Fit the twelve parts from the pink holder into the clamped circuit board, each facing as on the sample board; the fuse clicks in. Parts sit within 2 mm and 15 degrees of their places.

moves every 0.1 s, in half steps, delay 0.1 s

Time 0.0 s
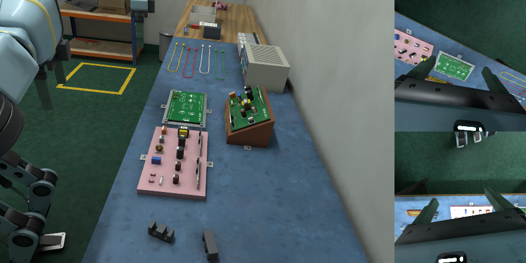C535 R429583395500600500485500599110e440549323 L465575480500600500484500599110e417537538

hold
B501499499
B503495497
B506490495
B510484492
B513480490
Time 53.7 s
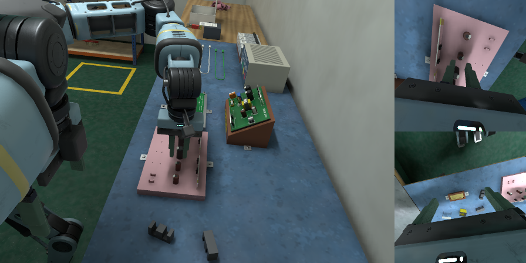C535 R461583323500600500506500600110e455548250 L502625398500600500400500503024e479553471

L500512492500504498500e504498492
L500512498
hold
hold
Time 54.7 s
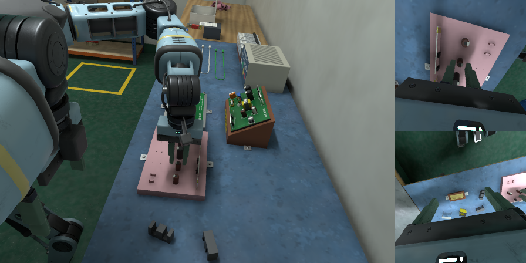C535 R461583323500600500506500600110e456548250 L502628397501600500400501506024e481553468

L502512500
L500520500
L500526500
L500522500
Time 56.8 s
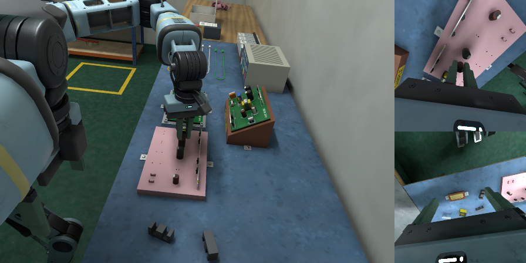C535 R461583323500600500506500600110e456549250 L505621418500600500407500462015e472550483

L512500604500438500500
L512502606502438500500
L512500604502438500500
L512500604500436500500
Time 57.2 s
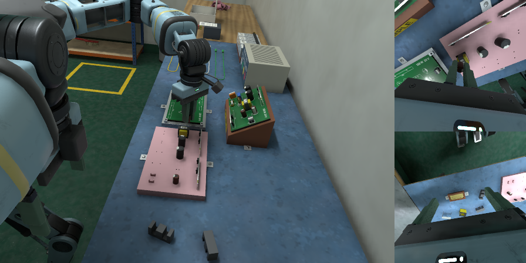C535 R461583323500600500506500600110e455548250 L508621441500600500435500424015e460551497

L512506604500438500500e450504538
L512514600500440500500
L510524584502448500500
L508532570502458500500
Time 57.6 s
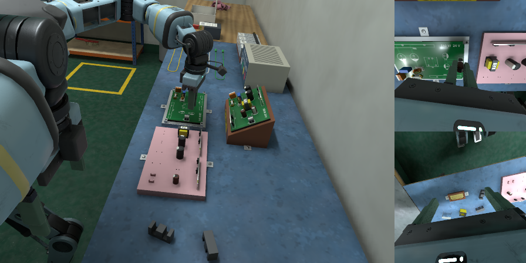C535 R461583323500600500506500600110e456549250 L510623463500600500477500403015e449553506

L506534544500474500500
L504532522500486500500
L500524508
L500518502
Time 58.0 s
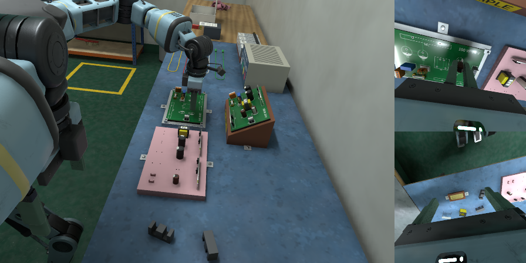C535 R461583323500600500506500600110e456549250 L511630472500600500494500400015e446556508

L500510500
L500504498
hold
hold
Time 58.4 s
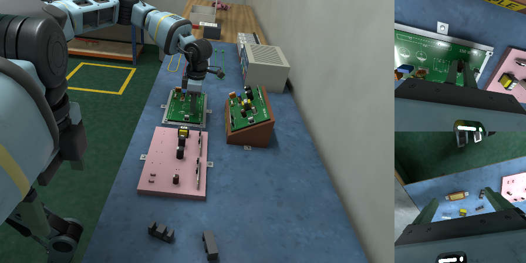C535 R461583323500600500506500600110e456549250 L511632472500600500494500400015e446557508

L500500500
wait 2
L500502500
hold
L500504500
L500506500
L500506500
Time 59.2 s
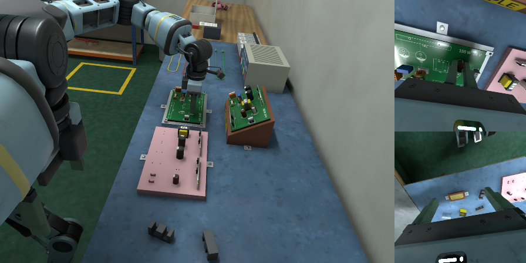C535 R461583323500600500506500600110e456549250 L511633472500600500494500400015e446557507

L500506500
L500506500
L500506500
L500504500
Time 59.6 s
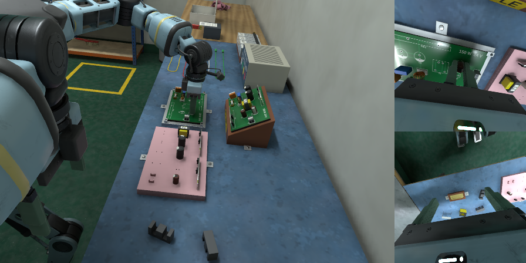C535 R461583323500600500506500600110e456549250 L511634472500600500494500400015e446558507

hold
hold
L500500500
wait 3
L500500500500500500510
L500500500500500500507
hold
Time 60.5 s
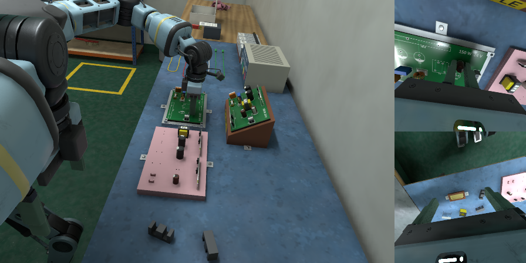C535 R461583323500600500506500600110e456549250 L511634472500600500494500400025e446558507

hold
L500496500
L500488500
L500478500
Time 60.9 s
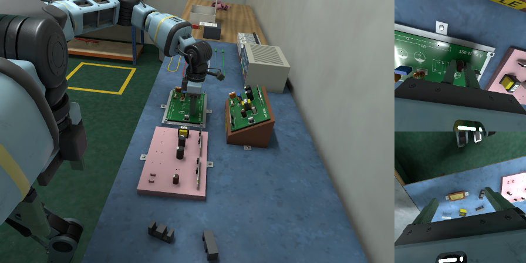C535 R461583323500600500506500600110e456549250 L511634472500600500494500400022e446558507

L500468498
L498464492
L498464478
L496472456
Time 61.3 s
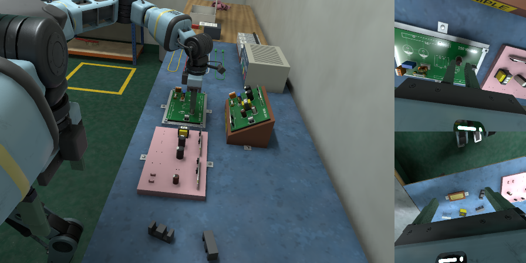C535 R461583323500600500506500600110e456549250 L511626471500600500494500400022e445556508

L492486426
L490496406500500500503e540490474
L490500394e550488464
L490500388e558492456
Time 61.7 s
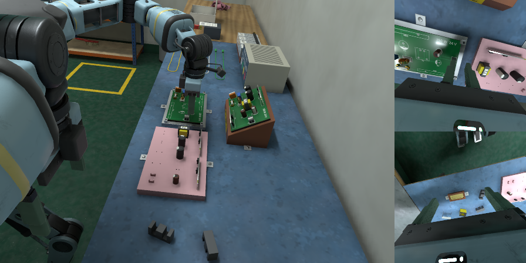C535 R461583323500600500506500600110e456549250 L509624453500600500494500400025e451554504

L488500386e562494446
L486500388e562494440
L490498388
L486506388
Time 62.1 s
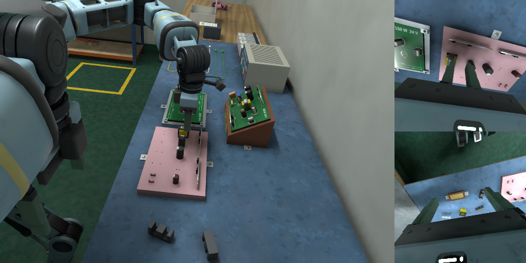C535 R461583323500600500506500600110e456548250 L507624428500600500494500400025e464552493

L490498386
L488500388
L488500390500502500500e548494412
L488502396
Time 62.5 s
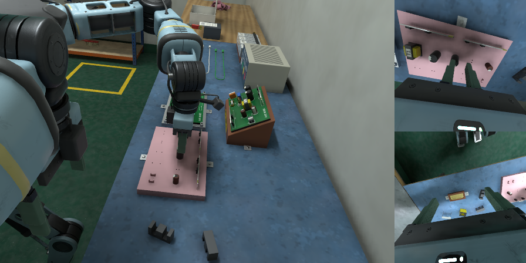C535 R461583323500600500506500600110e456549250 L504624403500600500494500400025e476553476

L490506410
L492512434
L496516462
L500514482
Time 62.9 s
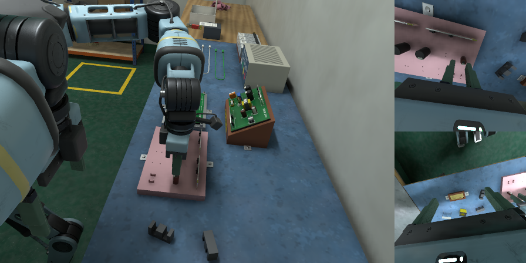C535 R461583323500600500506500600110e456548250 L502626386500600500493500400025e484553459

L500512494
L500510500
hold
L500502500
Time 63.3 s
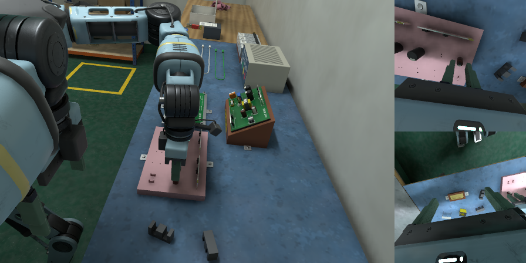C535 R461583323500600500506500600110e456548250 L502628384500600500493500400025e484555457

hold
hold
L502506502
L502514502
L500522502
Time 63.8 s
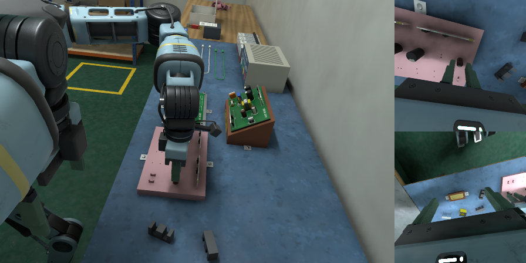C535 R461583323500600500506500600110e456548250 L502629384500600500493500400025e484555457

L500524500
L500520500
L500512500
L500506500
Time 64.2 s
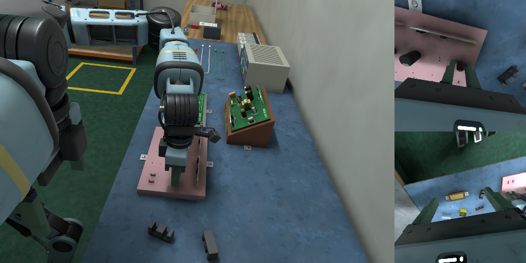C535 R461583323500600500506500600110e456548250 L502634385500600500493500400025e485558457

L500502500500498500486
hold
hold
hold
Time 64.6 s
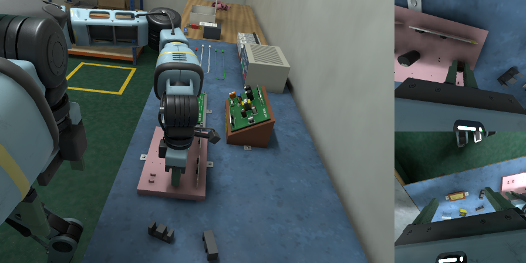C535 R461583323500600500506500600110e456548250 L502634385500600500494500400015e485558457

L500498500
L500490500500502500495
L500480504
L500466518500510500500
L500456538500520500500e486466540
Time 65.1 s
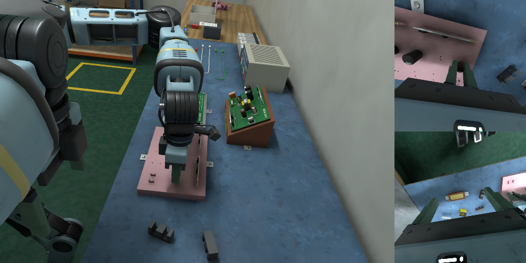C535 R461583323500600500506500600110e456548250 L502631385500600500492500400015e484557457

L500456566500534500500
L500462590500546500500
L498476604500552502500
L498488610500556502500
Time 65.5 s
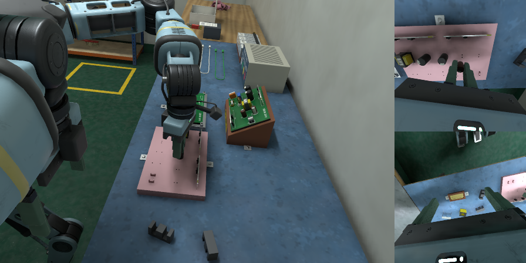C535 R461583323500600500506500600110e455548250 L502622401501600500464500407015e479551470

L500494614500558500500
L500498612502558500500e438496580
L500500612502560500500
L500500612500560500500
